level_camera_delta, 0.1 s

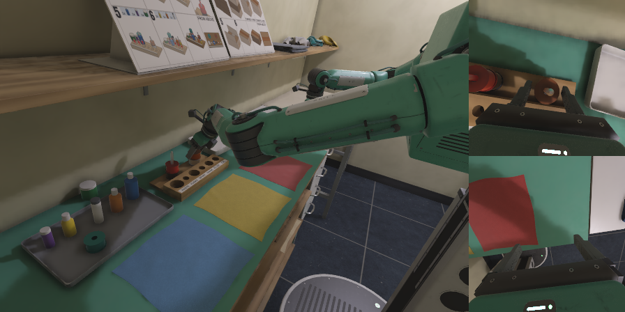R 369 384 1067, 0 100 0, 50 0 87, 110. L -110 485 893, -43 86 25, 50 0 87, 63. Base. Camera 546, 5 48 88, 99 -10 0

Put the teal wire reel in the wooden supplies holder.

R500500500500500500500 L505498498500500500500 B500500500
